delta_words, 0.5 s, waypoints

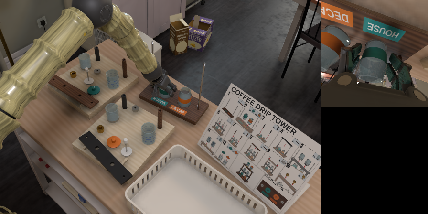R 43 1167 1164, 27 87 41, -84 1 54, 75. Base. Camera 2089, 1 75 67, 100 -2 0

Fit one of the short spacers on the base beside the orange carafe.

R left 35 up 71 near 47 tipaway 2 ccw 11 tipright 1 B500500500
